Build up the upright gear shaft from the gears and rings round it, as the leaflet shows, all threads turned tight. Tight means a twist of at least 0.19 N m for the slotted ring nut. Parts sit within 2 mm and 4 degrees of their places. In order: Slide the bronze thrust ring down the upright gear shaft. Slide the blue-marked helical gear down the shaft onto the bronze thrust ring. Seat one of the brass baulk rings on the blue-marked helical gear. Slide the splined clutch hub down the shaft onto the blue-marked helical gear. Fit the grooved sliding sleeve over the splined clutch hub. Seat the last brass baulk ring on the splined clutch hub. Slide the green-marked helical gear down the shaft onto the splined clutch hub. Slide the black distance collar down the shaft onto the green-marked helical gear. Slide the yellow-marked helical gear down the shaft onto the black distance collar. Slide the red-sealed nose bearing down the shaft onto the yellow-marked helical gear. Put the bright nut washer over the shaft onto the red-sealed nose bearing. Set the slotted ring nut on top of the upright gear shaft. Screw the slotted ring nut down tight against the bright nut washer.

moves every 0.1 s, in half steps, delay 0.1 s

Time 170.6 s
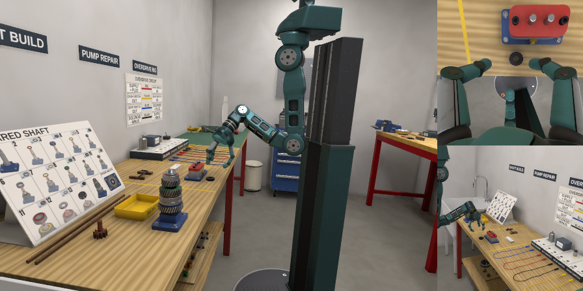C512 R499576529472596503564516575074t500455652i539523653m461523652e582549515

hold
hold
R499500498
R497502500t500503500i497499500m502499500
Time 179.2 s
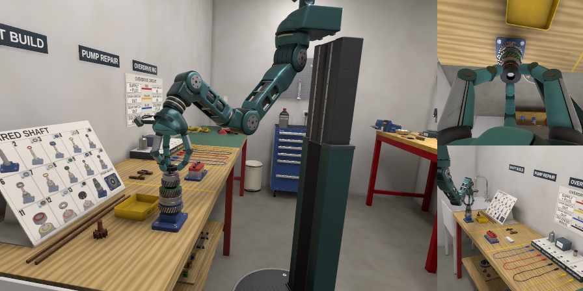C512 R467553429500600500557500582035t500476652i522513652m476514652e523524482

R501504502502426499500t500499499i501501499m499501499
R501502502502414499500t500499499i502501500m498501500
R501500502499410498500t500494499i506503500m495503500
R500500500499410498500t500493500
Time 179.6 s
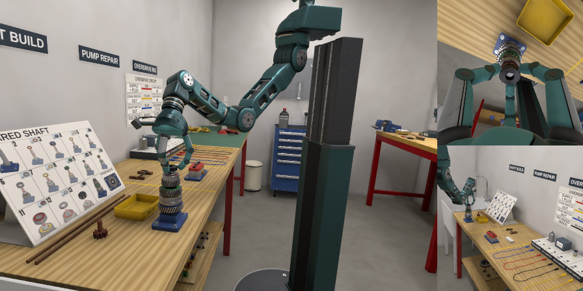C512 R467553429500600501516499599039t500473652i524514652m475515652e519522482

R500498500499420498500t500494500m498501500
R499498498500434500500t500498500
R500500500500460500500
R500500500
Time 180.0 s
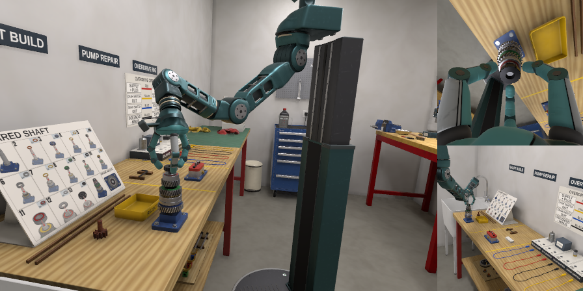C512 R468553429500600500460500592051t500466652i529517652m471517652e513515481

hold
hold
R492498515500500500500
R483498526
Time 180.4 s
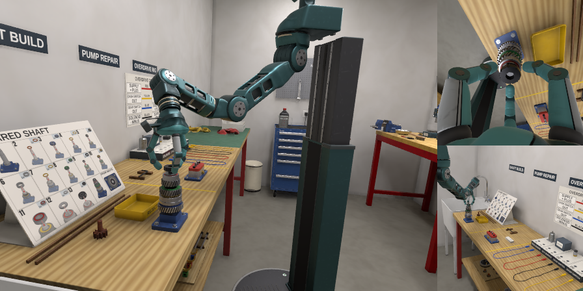C512 R468553430500600500454500589050t500466652i529517652m471517652e512513481

R472500519
R462502509t500503500
R458502512t500507499
R464502523t500509499
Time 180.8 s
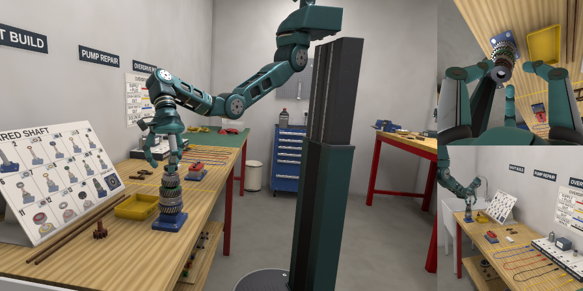C512 R463553432500600500453500588055t500460653i529517652m471517652e509511482

R478502535t500511498
R495502544t500512498
R521502543t500511498
R540500534
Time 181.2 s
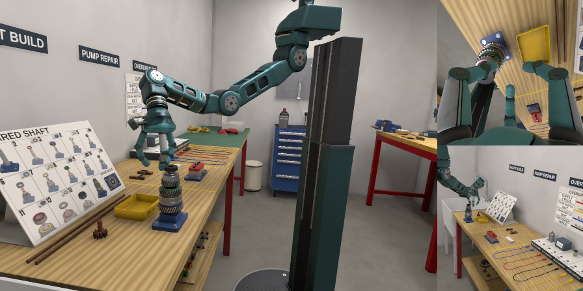C512 R457553438500600500454500589048t500469652i529517652m471516652e507511486

R548500519
R546500505t500497501
R536502487t500495501
R523502475t500494501
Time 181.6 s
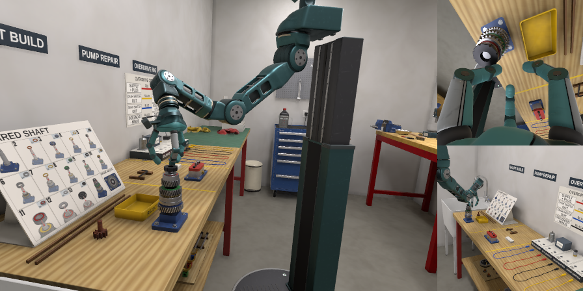C512 R467553442500600500454500589045t500475651i529517652m471516652e513519487

R508502467t500492502
R494502460t500488503
R476502457t500486504
R456502458t500486504
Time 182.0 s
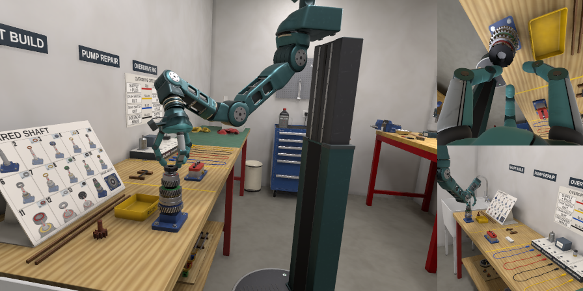C512 R470553437501600501452500588046t500473651i529517652m471516652e513516484

R440502473t500493502
R444504496
R459500520t500503499
R478496532t500505499
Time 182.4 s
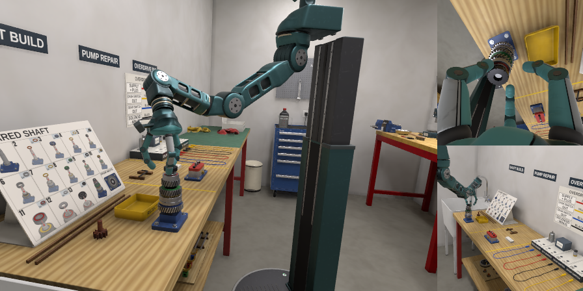C512 R461554432501600501453499588055t500459654i529517652m471516652e508509482

R497496537t500507498
R516500537t500510498
R534500537t500511498
R552500532t500506499
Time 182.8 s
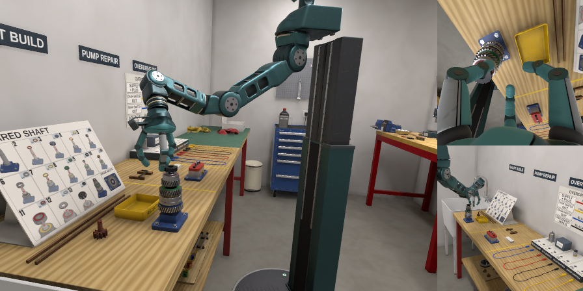C512 R457553438498600500455499589052t500464653i529517652m471516652e507510485

R558498516
R551500495t500495501
R532504475t500494501
R512504465t500494501
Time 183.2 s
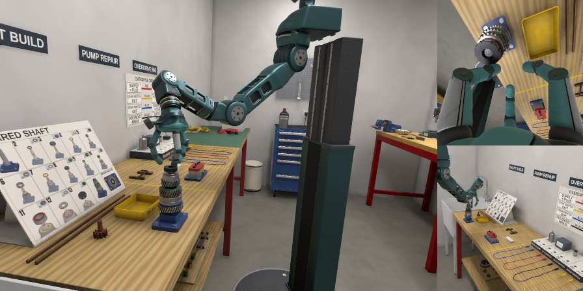C512 R468553442499600500454500589046t500472651i529517652m471516652e513519487

R496504461t500492502
R480502459t500489503
R462502462t500491503
R447504472t500497501
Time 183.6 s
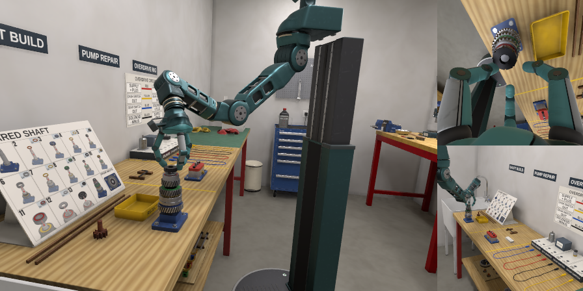C512 R469553435500600500452500588053t500462653i529517652m471516652e511514483

R447504493t500502500
R456500514t500505500
R472496529t500507499
R489496536t500508499
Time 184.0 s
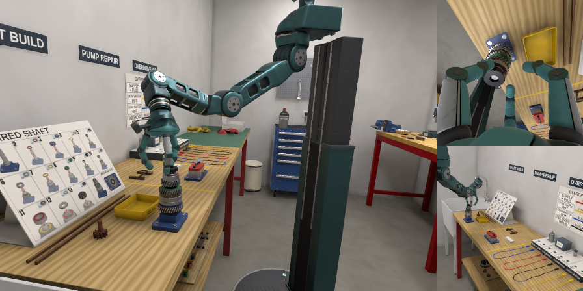C512 R460554433500600501453500588055t500459654i529517652m471516652e507509482

R509500538t500510498
R527500537t500511498
R544502536t500509498
R559500526
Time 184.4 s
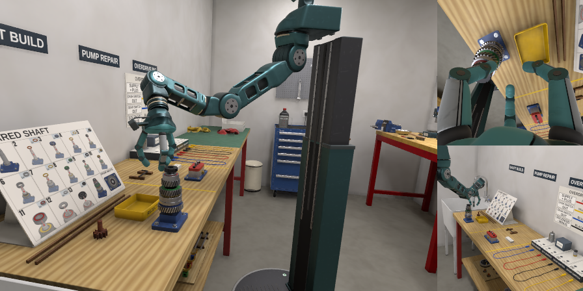C512 R457554438499600500455500589048t500469652i529517652m471516652e507512486

R554498504t500496501
R538502483t500494501
R518504469t500494501
R501504462t500492501
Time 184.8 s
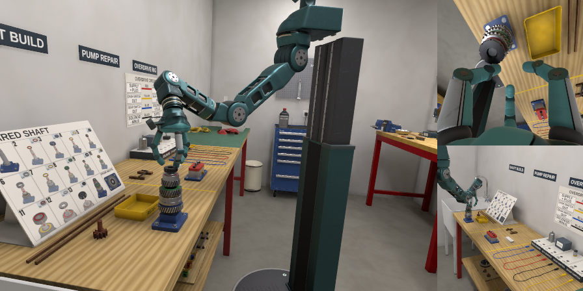C512 R469554441500600500454500589045t500475650i529517652m471516652e513519487

R484502461t500489503
R470502460t500487504
R466502466t500490503
hold
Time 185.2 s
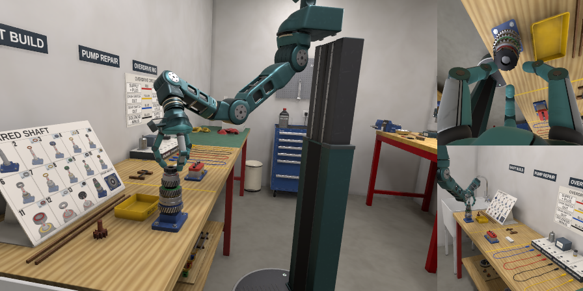C512 R469553435500600500452500588053t500463653i529517652m471516652e512516483

R487504500t500502500
Rt500504499
R499494508t500506499
R486498502t500509498
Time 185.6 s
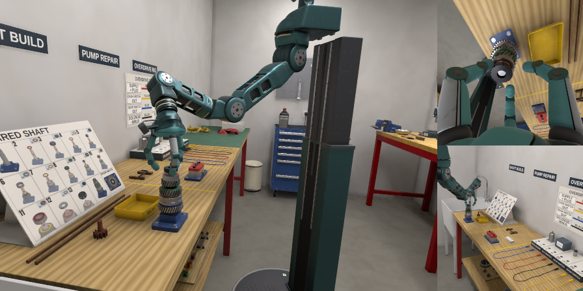C512 R465554433500600500453500588056t500458654i529517652m471516652e511514483

R466500498t500511498
R457500505t500512498
R462500520t500513497
R479500534t500512497
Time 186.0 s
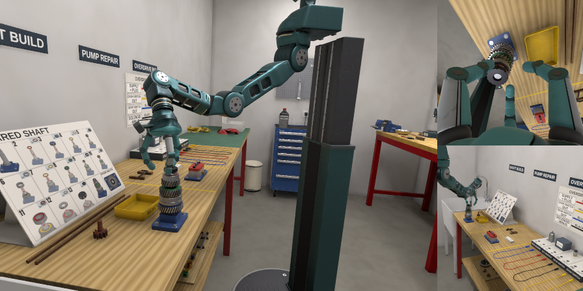C512 R460554432500600500453500588053t500462654i529517652m471516652e507508482

R497500542t500511497
R518500540
R532500534t500502500
R540500521t500497501
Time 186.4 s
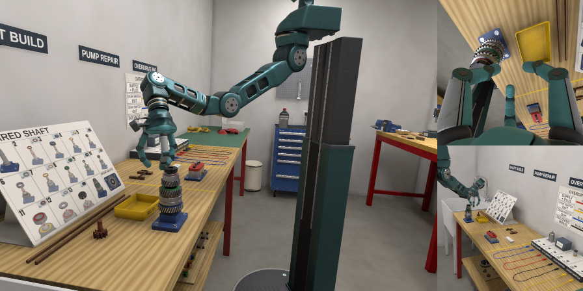C512 R459554439500600500454500589045t500475650i529517652m471516652e507511486

R541502507t500494502
R536502493t500493502
R528502481t500491503
R518502469t500489503
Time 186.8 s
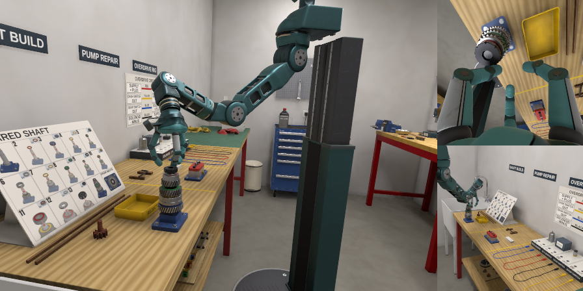C512 R466554442500600500454500589044t500475650i529517652m471516652e512519488

R504502459t500488503
R485502455t500486504
R466502458t500487503
R450502469t500494501
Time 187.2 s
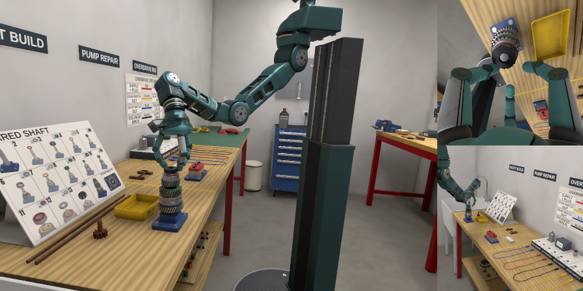C512 R470554437501600501452500588051t500466653i529517652m471516652e513517484

R448504489
R458500510t500503499
R471496522t500505499
R486496530t500507499
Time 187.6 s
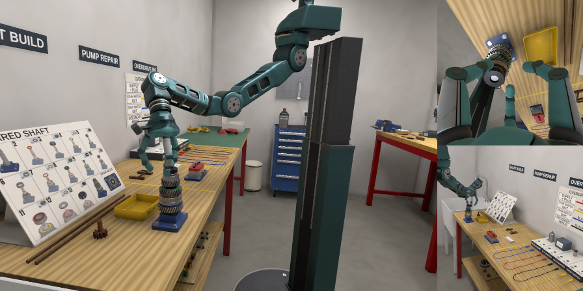C512 R460555433500600501453500588056t500458654i529517652m471516652e507509482

R499500535t500510499
R519502537t500512498
R535500538t500511498
R553500531t500505499
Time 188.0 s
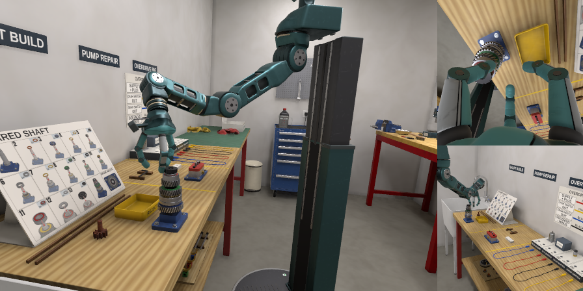C512 R457555438499600500455499589051t500466653i529517652m471516652e507511486

R554498511
R546502489t500496501
R529504475t500495501
R512504468t500493502
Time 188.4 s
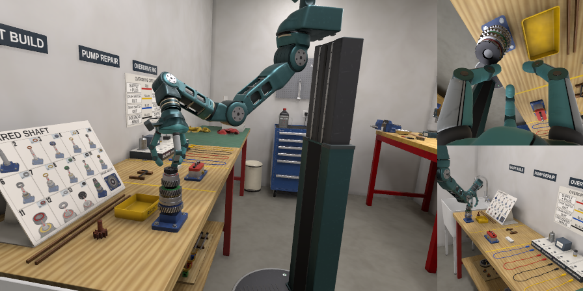C512 R468554441500600500454500589044t500475650i529517652m471516652e513519487

R499502462t500489503
R483502456t500485504
R465502453t500483504
R446502459t500485503
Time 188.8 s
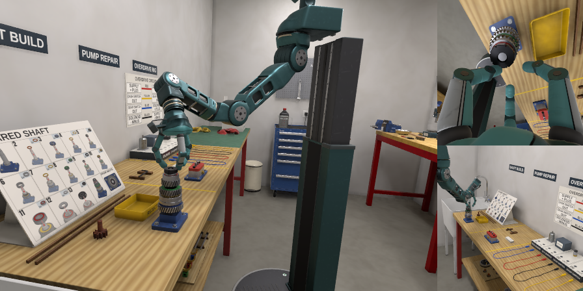C512 R470554437502600501452500588049t500468652i529517652m471516652e512515483

R442506479t500497501
R463504500t500502500
Rt500505499
Rt500507499
